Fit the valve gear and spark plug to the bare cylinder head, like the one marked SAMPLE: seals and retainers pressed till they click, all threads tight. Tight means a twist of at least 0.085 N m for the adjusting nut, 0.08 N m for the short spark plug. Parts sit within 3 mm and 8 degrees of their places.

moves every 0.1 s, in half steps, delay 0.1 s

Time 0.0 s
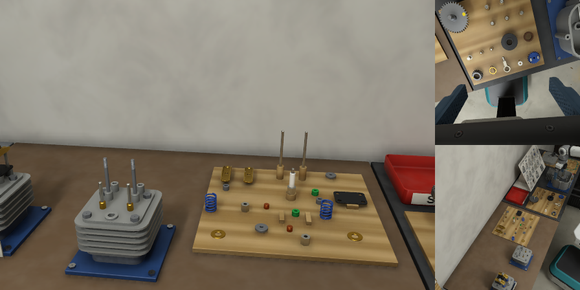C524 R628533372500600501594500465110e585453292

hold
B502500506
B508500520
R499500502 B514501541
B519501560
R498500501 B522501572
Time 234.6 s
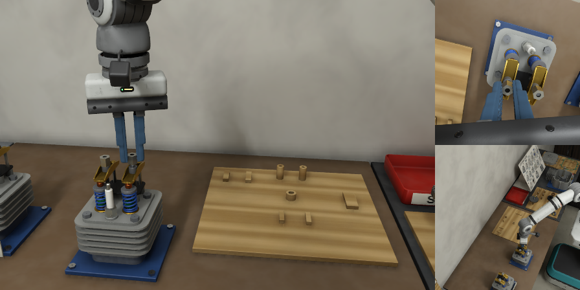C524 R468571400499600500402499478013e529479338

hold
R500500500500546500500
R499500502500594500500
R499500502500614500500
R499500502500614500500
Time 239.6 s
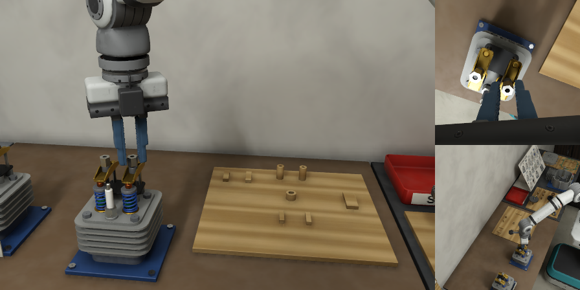C524 R468572400499600501589500545019e528479338

R500500500500382500500
R502498501500382500500
R500498500500382500500
R500500500500382500500
R500500500500382500500
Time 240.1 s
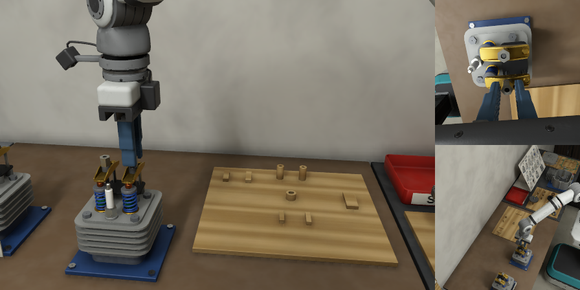C524 R468571400499600500502500600019e529479338

R500500500500382500500
R500500500500382500500
R501500498500382500500
R501498498500382500500
R500498500500390500481
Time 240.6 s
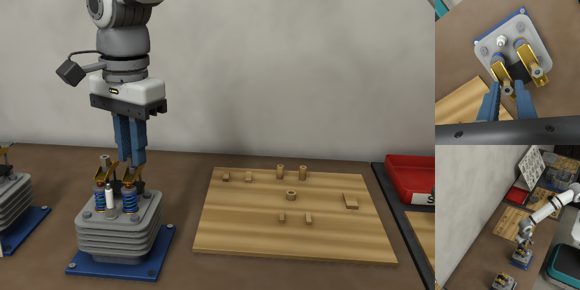C524 R468572400500600500412500548019e528479338

R500500500500430500500
R500500500500474500500
hold
R500500500500508500500
R500500500500548500500
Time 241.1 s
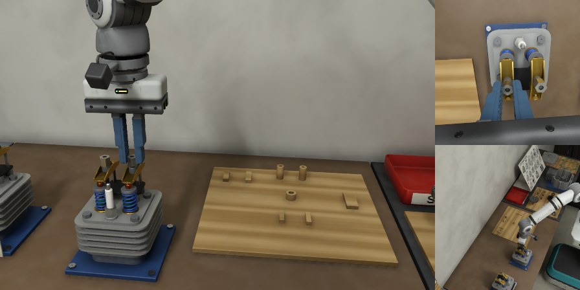C524 R468571400500600500400500509013e528479338

R500500500500592500500
R500500500500614500500
R500500500500618500500
R500500500500618500500
R500500500500618500500
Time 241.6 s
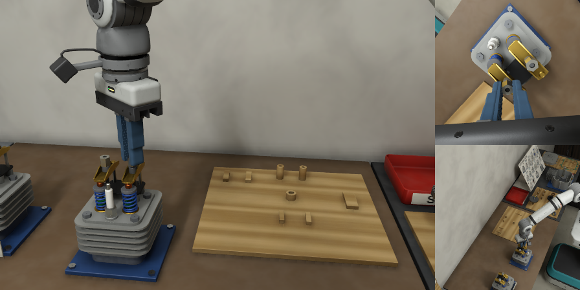C524 R468571400499600500443499582013e529479338

R500500500500618500500
R500500500500618500500
R500500500500618500500
R500500500500620500500
R500500500500620500500
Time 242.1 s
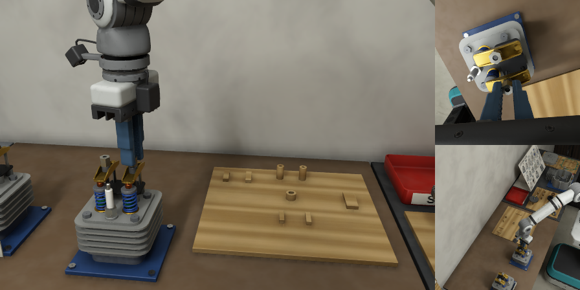C524 R468571400499600500547500588013e529479338

R500500500500618500500
R500500500500618500500
R500500500500618500500
R500500500500618500500
R500500500500618500500
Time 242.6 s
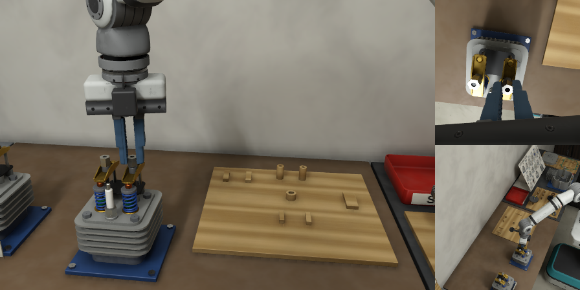C524 R468571400499600501600501499013e529479338

R500500500500618500500
R500500500500618500500
R500500500500618500500
R500500500500620500500
R500500500500620500500
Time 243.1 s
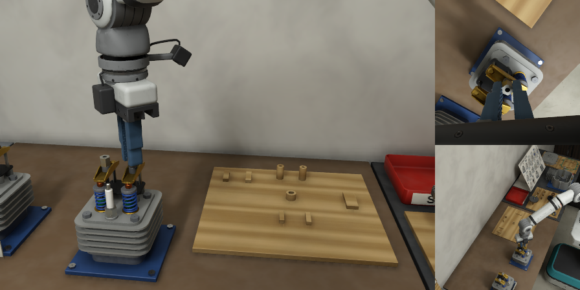C524 R468571400499600500546501411013e528479338

R502500501500618500500
R502500501500618500500
R502500501500610500500
R500500500500570500500
R500500500500526500500
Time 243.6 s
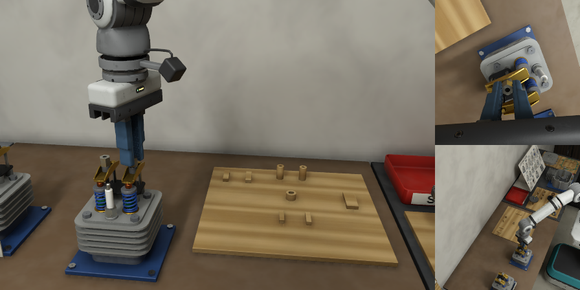C524 R468572400499600500447500415013e529479338

hold
hold
R500500500500500500510
R500500500500500500506
hold
hold
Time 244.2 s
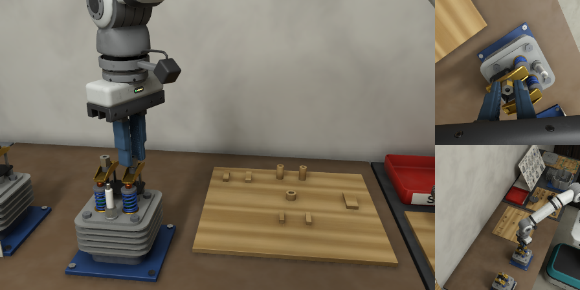C524 R468572400499600500443500418022e529479338

R500500500500492500500
R500500500500452500500
R500500500500408500500
R500500500500386500500
R501500498500382500500
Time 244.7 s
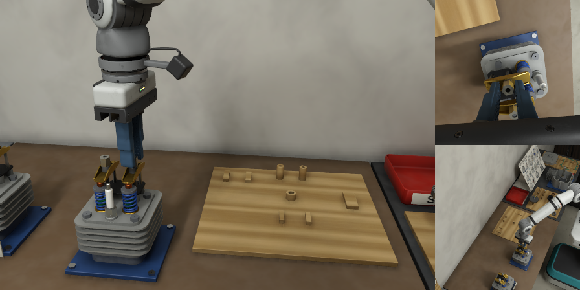C524 R468572400499600500485500401019e528479338

R501498498500382500500
R500498500500382500500
R500500500500382500500
R500500500500382500500
R500500500500382500500
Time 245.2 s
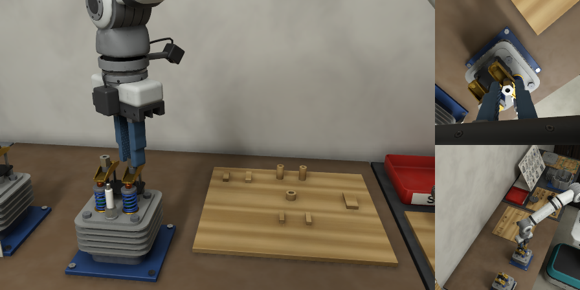C524 R468572400500600500580501441019e528479338

R500500500500380500500
R500500500500380500500
R500500500500382500500
R502498501500382500500
R502500501500382500500
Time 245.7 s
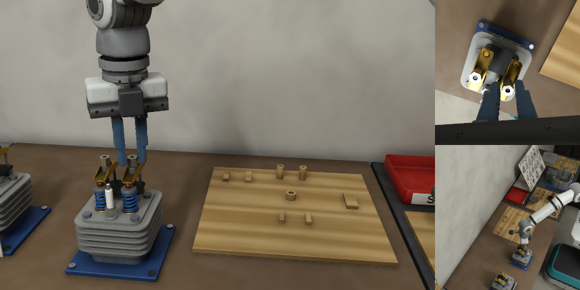C524 R468572400499600501590500544019e528479338

R500500500500382500500
R500500500500382500500
R500500500500382500500
R501500498500382500500
R501500498501382498500
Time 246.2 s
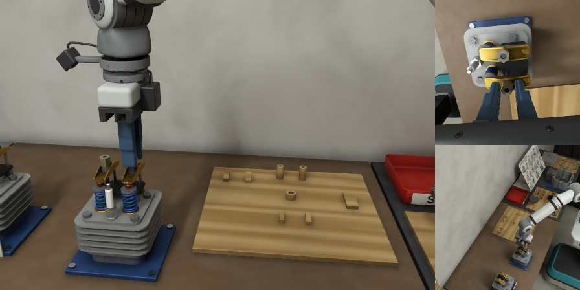C524 R468572400499600500502500600019e529479338

R500498500500382500500
R500498500500382500500
R500500500500382500500
R500500500500382500500
R500500500500390500481
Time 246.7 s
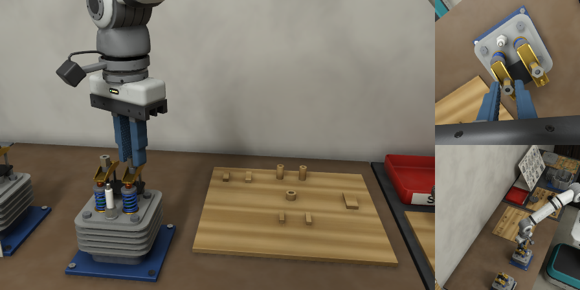C524 R468572400500600500412500548019e528479338

R500500500500430500500
R500498500500474500500
hold
R500500500
hold
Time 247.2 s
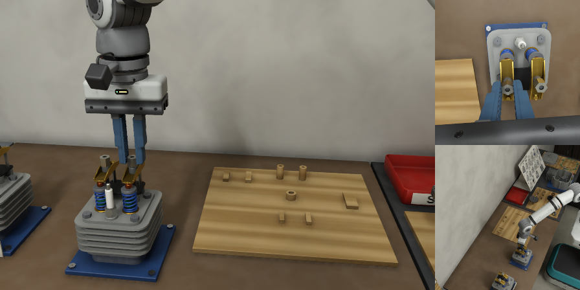C524 R468572400500600500400500508014e528479338

hold
hold
R501500498500508500500
R501500498500548500500
R501500498500592500500
R501500498500614500500
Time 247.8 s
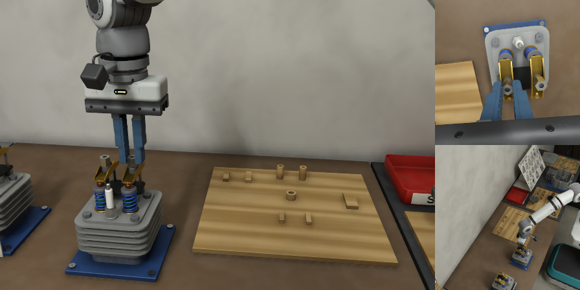C524 R468572400500600500403500523013e528479338

R500500500500618500500
R500500500500618500500
R500500500500618500500
R500500500500618500500
R500500500500618500500
